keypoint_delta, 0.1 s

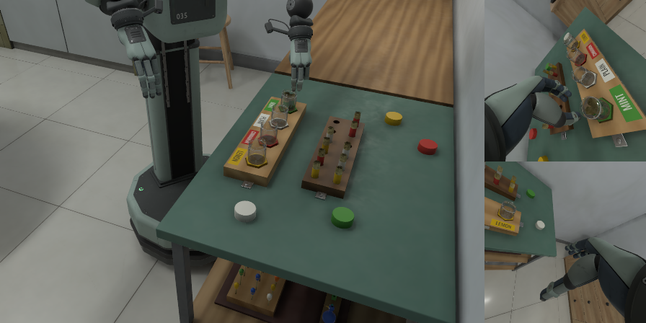R -191 435 840, 0 100 0, 48 0 -88, 81, tips 13 -10 103, 18 89 104, 3 90 105, -11 90 102. L 162 548 1069, 7 100 2, 1 -2 100, 32, tips 12 -17 105, 20 -62 106, 6 -61 105, -9 -34 54. Base. Camera 667, 2 61 79, 100 -3 0

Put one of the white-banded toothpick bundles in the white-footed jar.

R500500499500500501500501501 L524502463487501503503501495t500501500i500500500m500500500r500500501 B500500500
